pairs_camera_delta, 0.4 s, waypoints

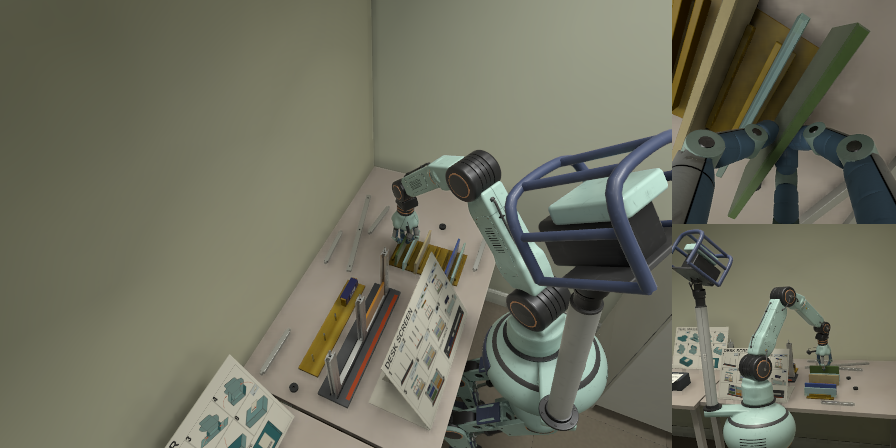R 249 57 1565, 8 69 72, -89 -27 36, 4, tips 0 -13 146, 6 6 144, -6 6 144. Base. Camera 1266, -8 -69 -72

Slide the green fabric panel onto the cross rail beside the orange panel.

position x=-22 y=-69 z=-91 rotation rx=-0.3 ry=+0.1 rz=-0.1 grip=-4 thumb thumb_x=+0 thumb_y=+15 thumb_z=-8 index index_x=-14 index_y=-11 index_z=-10 middle middle_x=+13 middle_y=-10 middle_z=-9
